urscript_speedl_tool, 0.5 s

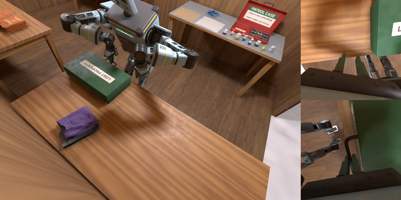R -244 850 996, -2 100 -3, -57 -4 -82, 9. L -1 702 679, 0 100 0, -55 0 84, 30. Base. Camera 941, 9 81 58, 99 -11 0

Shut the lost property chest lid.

speedl(in_tool([0.004, -0.003, 0.000, 0.03, 0.02, -0.02]), a=5) # right
rq_move(200) # right
speedl(in_tool([-0.004, 0.001, 0.001, 0.00, 0.00, 0.00]), a=5) # left
rq_move(186) # left
set_base([0.000, 0.000, 0.000])
